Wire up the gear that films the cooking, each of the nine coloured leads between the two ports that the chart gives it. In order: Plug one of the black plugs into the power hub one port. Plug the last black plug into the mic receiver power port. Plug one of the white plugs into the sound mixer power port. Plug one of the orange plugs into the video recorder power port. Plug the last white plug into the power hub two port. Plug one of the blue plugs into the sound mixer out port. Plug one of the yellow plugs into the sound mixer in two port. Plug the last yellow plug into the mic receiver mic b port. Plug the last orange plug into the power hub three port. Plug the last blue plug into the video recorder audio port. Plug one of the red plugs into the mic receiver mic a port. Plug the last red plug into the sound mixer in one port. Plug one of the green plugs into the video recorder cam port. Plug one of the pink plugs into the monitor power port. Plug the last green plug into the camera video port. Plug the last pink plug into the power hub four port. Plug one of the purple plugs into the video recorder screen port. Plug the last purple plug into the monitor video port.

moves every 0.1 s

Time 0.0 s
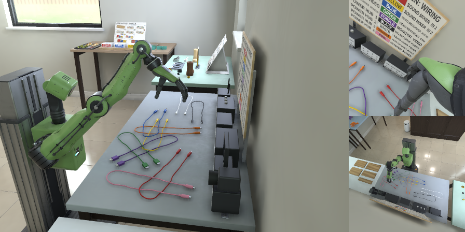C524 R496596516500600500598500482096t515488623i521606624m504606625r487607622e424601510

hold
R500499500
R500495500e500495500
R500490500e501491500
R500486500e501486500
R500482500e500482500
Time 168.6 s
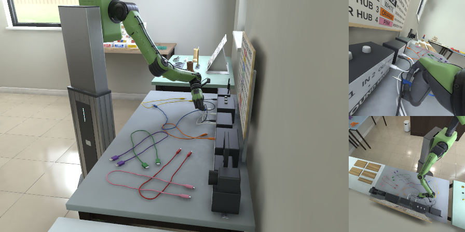C524 R542656619524594476483480403002t518535606i520557608m506546562r490543555e480588615

R501500500
R505500499500499501500
R510500498500498503500
R514501497500498504500
R514501497500498503500
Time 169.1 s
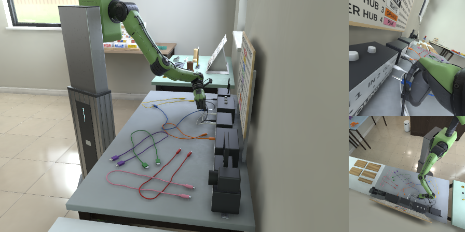C524 R546656618521595477486480403002t518535606i520557608m507545563r490543556e482588617

R511500498t500509496i500490495
R507499499
hold
R501500500
hold
R500500500500500500500
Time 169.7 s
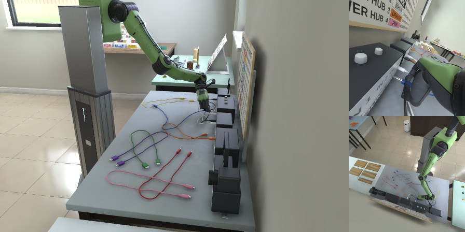C524 R549656618521595478487480403002t518534606i518557608m507545563r490543556e484587619

hold
R501500500
R502500500
R503500500
R503500500
R503500500
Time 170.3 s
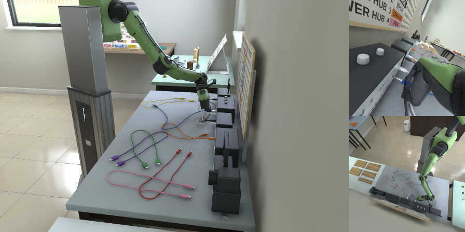C524 R551656617520595478487480403002t518534606i518557608m507545563r490543556e485587620

R503499500
R503499500500499499500
R503500500
R501500500500500500500
hold
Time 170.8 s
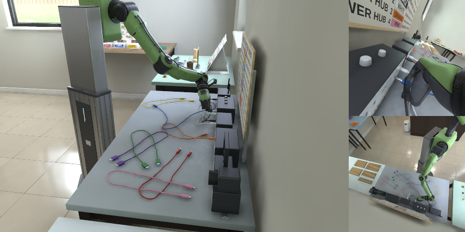C524 R552656617521595478487481403002t518534606i518557608m507545563r490543556e486586620

hold
hold
R501500500
R503500500
R505500500
R505500500500500500500
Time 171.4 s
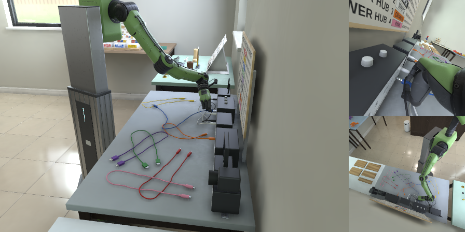C524 R553656617521596479487481403002t518534606i518557608m507545563r490543556e486586621

R505500499
R506500499t501512494i502488493
R507500500501500499500t502514493i503486492
R507500500t502515492i503485491
R506500500t503517490i504483489
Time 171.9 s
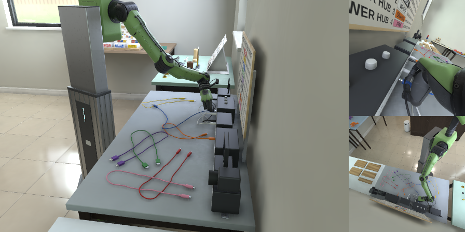C524 R555656617521596479487482403001t517535606i518557608m507545563r490543556e488585622

R506500501t503519489i504481487
R506500501501499500500i504480487
hold
R504500500
hold
